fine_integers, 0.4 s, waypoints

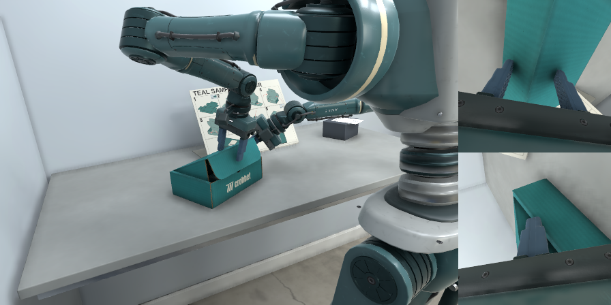R 542 55 90, 49 67 -56, -33 -45 -83, 0. L 447 160 128, 27 8 -96, 91 31 28, 62. Base. Camera -290 591 421, 82 -47 -33, -52 -85 -7
54210,5462,8991,-20753,6762,-3621,0,44655,16023,12787,17173,23948,3383,6173,0,0,0

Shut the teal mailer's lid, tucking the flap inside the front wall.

54194,5402,7601,-21043,6883,-3547,0,46413,16616,12852,17167,23947,3406,6134,3,13,3
